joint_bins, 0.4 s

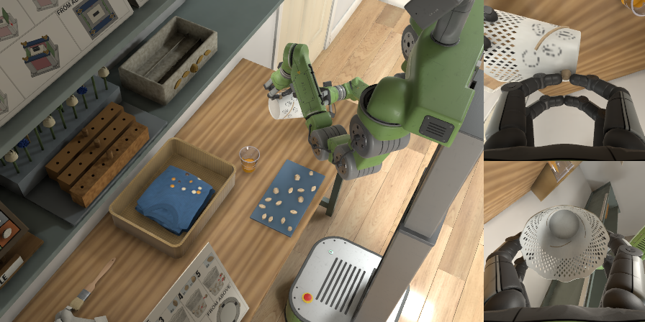R joints 50 -4 24 39 140 -135 -122, 437 -246 161, 57 81 14, -70 40 59, 112, tips 18 -65 147, 18 63 147, -18 64 147, -18 -62 147. L joints -42 16 29 71 38 -118 -43, 510 -175 232, 27 -20 -94, 57 82 -2, 9, tips 18 14 132, 18 -11 132, -18 -7 130, -18 7 130. Torso joints 838. Base. Camera -22 1138 1606, 28 -55 -78, -87 -49 3

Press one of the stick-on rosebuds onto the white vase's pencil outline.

128 128 128 128 128 128 128 196 128 128 128 128 128 128 128 128 128 128 128 128 130 130 131 126 132 123 129 49 128 132 128 128 122 127 128 119 129 128 137 129 128 128 128 128
